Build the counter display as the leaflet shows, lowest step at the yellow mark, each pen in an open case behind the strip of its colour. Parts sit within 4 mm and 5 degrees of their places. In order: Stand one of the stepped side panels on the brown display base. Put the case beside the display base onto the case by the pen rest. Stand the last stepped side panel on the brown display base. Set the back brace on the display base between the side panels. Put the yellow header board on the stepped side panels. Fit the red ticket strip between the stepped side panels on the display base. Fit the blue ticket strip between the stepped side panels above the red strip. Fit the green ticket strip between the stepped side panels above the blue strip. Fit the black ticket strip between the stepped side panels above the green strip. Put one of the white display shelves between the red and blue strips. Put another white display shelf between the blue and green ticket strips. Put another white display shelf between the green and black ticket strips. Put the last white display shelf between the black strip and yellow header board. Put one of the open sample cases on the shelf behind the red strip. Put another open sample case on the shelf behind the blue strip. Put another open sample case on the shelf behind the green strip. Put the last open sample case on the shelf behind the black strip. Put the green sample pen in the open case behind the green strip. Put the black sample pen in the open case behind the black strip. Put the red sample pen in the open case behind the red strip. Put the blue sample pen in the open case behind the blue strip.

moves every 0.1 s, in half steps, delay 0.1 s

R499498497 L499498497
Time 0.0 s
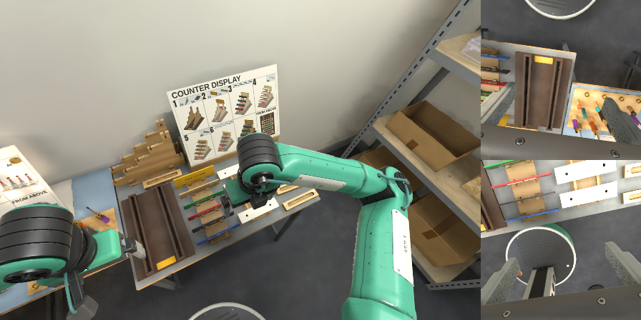C556 R512634304500600499591500541110e596618309 L441627265500600499409499459110e363611235

R499494497 L499496497
R499486497e497490501 L499488497e500490500
R499476497e500478500 L499476497e500480500
R500466496e500466500 L502466496e500468500
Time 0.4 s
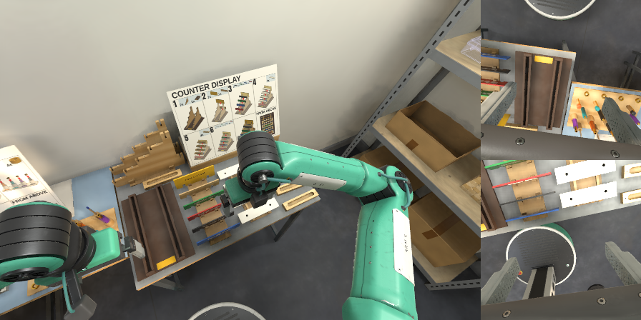C556 R512632304500600499591500541110e595617309 L441625265500600499409499459110e363610235

R502456496e497462501 L502456496e500462500
R501448498e495456502 L499448497e500454500
R499446497e495454502 L499446497e500452500
R499448497e496454503 L499448497e500454500
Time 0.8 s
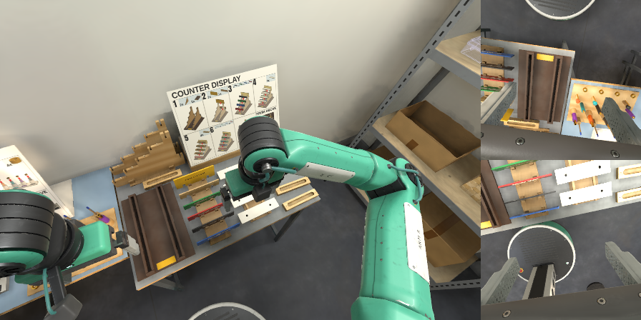C556 R512622304500600499591500541110e595609309 L441616265500600499409499459110e363602235

R499456497e497460501 L499456497e500460500
R499458497e497462501 L499460497e498462499
R499460497e497462501 L499460497e498462499
R499464497e498466499 L499464497e500468500
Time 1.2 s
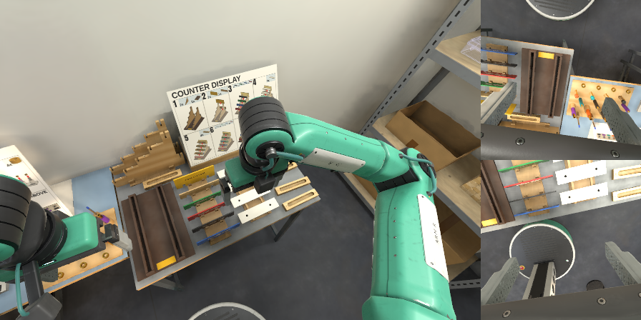C556 R512613304500600499591500541110e595599309 L441606265500600499409499459110e363592235

R499462497e498464499 L499462497e500464500
R499456497e497458501 L502458496e500460500
R499458497e497460501 L500458496e500460500
R500458496e497462501 L499458497e500462500
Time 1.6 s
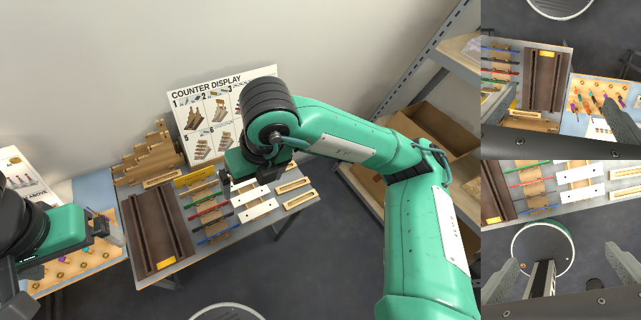C556 R512604304500600499591500541110e595591309 L441598265500600499409499459110e363584235

R500460496e497462501 L499460497e498464499
R499462497e497464501 L499462497e500466500
R499466497e498468499 L499466497e498468499
R499458497e497462501 L499460497e500462500
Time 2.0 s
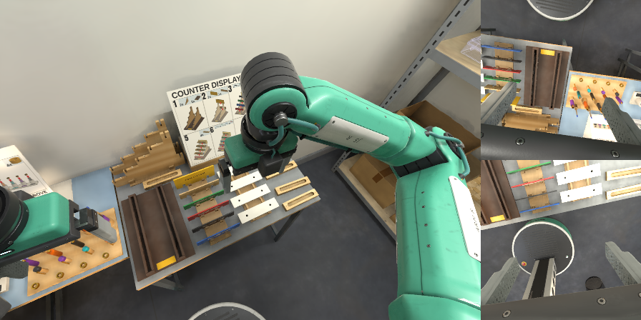C556 R512597304500600499591500541110e595582309 L441590265500600499409499459110e363575235

R499458497e497462501 L500460496e500464500
R499460497e498464499 L500460496e500464500
R499460497e500462500 L499458497e498460499
R500462496e500462500 L499462497e498464499
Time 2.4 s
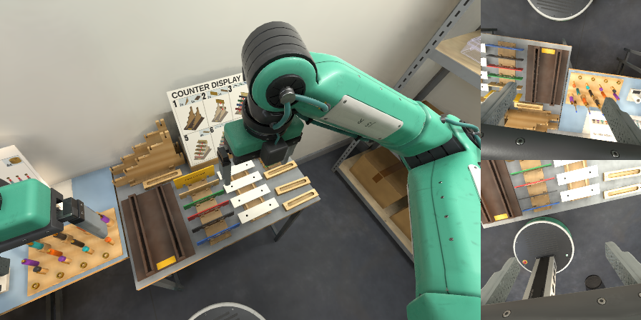C556 R512588304500600499591500541110e595574309 L441582265500600499409499459110e363567235

R500470496e501468498 L499472497e499472497
R499482497e504480497 L501482498e498482499
Re500492500
L500498496
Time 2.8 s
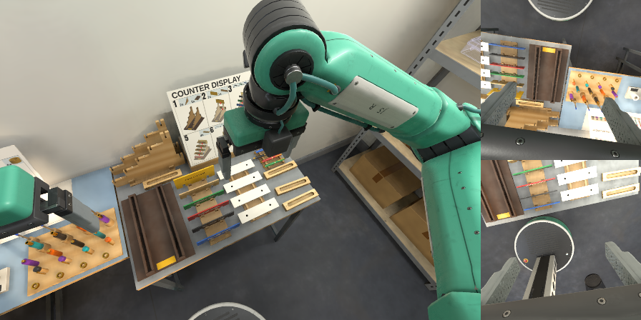C556 R512583304500600499591500541110e596567309 L441577265500600499409499459110e363561235

R501496498
hold
hold
B500499500
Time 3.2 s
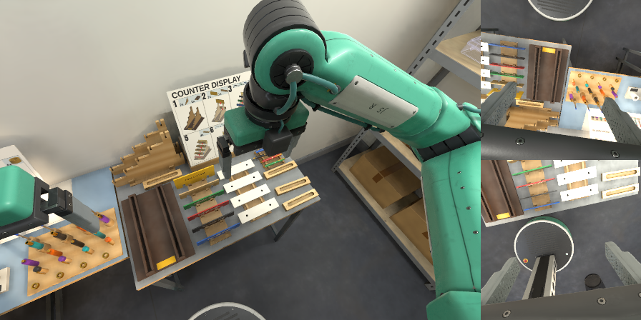C556 R512583304500600499591500541110e596567309 L441577265500600499409499459110e363561235

B502493500
B506484500
B510475499
L508500506 B512467499
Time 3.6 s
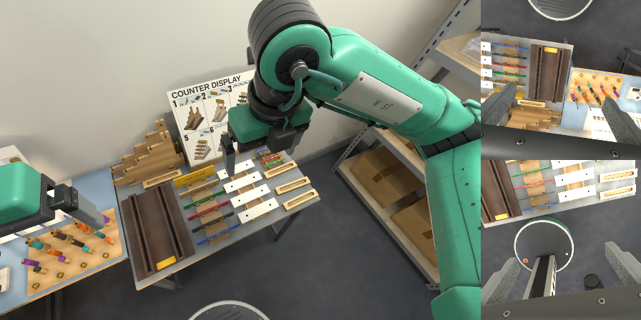C556 R515583307501600500591499541110e598567311 L443576267500600500409500459110e365561237

B515458499
B518451498
B520445498
B521441498
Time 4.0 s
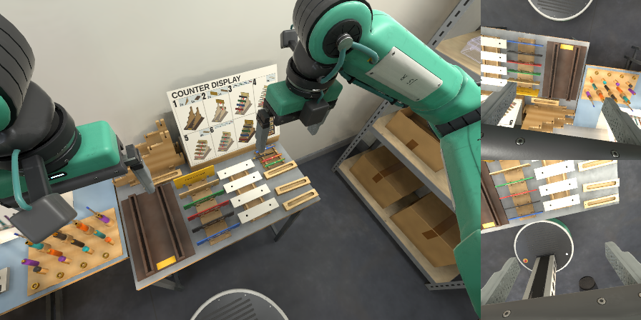C556 R530583321500600499592500540110e612567323 L458577282500600499408500460110e378561251

B522437498
B523435498
B524434498
B523435498
